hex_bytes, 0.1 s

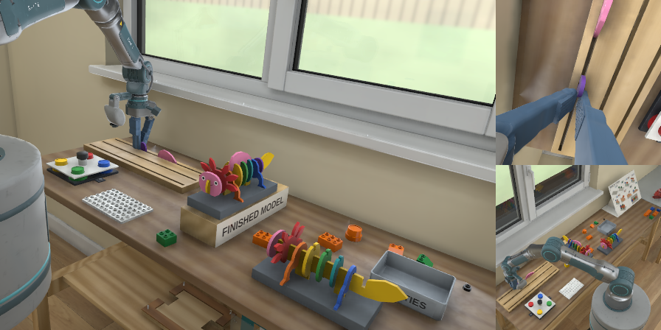R -333 447 1284, 0 100 0, -60 0 -80, 5. Base. Camera 481, 4 35 94, 100 -10 0

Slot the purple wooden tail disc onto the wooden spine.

80080078C800800800FFF800800800
